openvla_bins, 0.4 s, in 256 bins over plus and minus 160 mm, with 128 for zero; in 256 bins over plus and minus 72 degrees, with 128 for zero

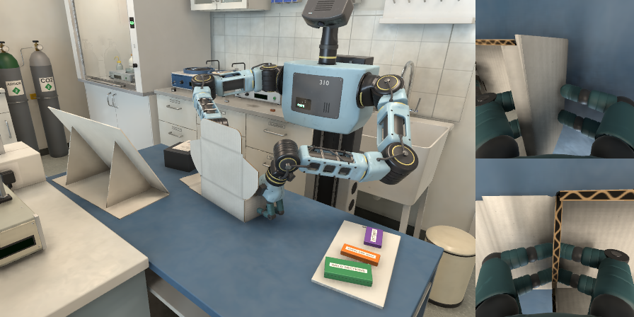R -71 108 1137, -1 93 37, 66 29 -70, 0, tips 19 -7 107, 19 6 107, -19 7 106, -19 -6 107. L 65 154 990, -28 73 63, 59 64 -48, 11, tips 19 14 107, 19 -14 106, -19 -13 106, -19 12 105. Base. Camera 1407, 1 -93 -38

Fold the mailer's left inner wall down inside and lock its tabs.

128 128 128 128 128 128 0 128 128 128 128 128 128 128 128 128 128 128 128 128 128 128 128 128 128 15 128 126 127 128 131 127 128 130 128 128 125 127 128 128 128
